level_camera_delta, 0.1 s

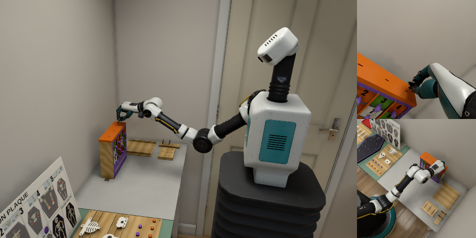R -287 563 1305, -51 83 24, -81 -55 18, 0, tips 15 41 125, 23 54 125, 7 55 125, -10 43 56, -22 42 51. Base. Camera 831, 2 39 92, 100 -5 0

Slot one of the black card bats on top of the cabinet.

R500500499500500500500t502515494i499493498m499493497r500500500l500500500
